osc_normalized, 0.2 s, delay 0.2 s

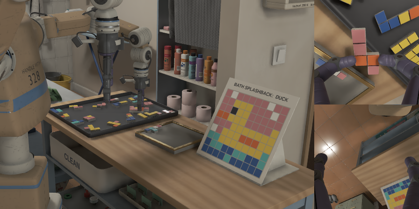R 336 -268 358, 0 0 -100, 0 100 0, 126, tips 0 -74 146, 0 74 147. L 425 398 71, -1 -1 -100, 10 99 -1, 33, tips 0 26 130, 0 -24 131. Base. Camera 405 -1385 688, 5 95 -32, 100 -4 1

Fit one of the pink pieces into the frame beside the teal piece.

[0.000, 0.000, 0.000, 0.000, 0.000, 0.000, -1.00, 0.000, 0.000, 0.000, 0.000, 0.000, 0.000, 0.184, -0.139, -0.013, -0.003, -0.002, 0.477, 0.72, 0.000, 0.000, 0.000, 0.000, 0.000, 0.000, 0.000, 0.000, 0.000]
